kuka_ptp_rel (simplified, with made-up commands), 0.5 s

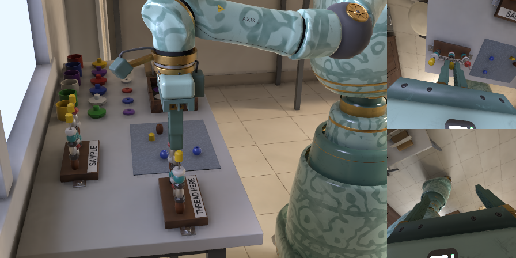R joints 2 120 20 136 -88 91 -157, 334 -306 277, 0 0 -100, 0 -100 0, 110. L joints 60 57 -27 62 104 -130 43, 515 571 128, 1 0 -100, 12 -99 0, 12. Torso joints 281. Camera 501 1329 520, -2 -90 -44, -100 2 -1

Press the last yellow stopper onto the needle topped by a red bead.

R: PTP_REL {A1 -0.20, A2 0.09, A3 0.11, A4 -0.05, A5 0.03, A6 -0.10, A7 0.07}
L: PTP_REL {A1 0.31, A2 -0.09, A3 -0.12, A4 -0.24, A5 0.06, A6 -0.25, A7 0.05}
L: GRIP(21.9)
